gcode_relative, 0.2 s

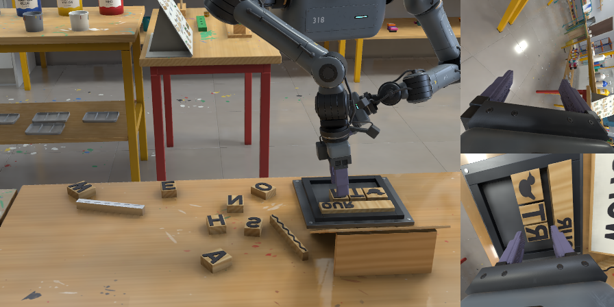R 522 -186 57, 4 14 -99, 97 -23 0, 55. L 114 -41 42, -32 -81 -49, -70 -15 70, 94. Base. Camera 1776 -816 760, -88 25 -41, 28 96 -1

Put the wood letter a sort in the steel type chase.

T1 G91 G1 X11.7 Y-23.6 Z22.8 A3.3 B-1.0 C-7.9 S57.5
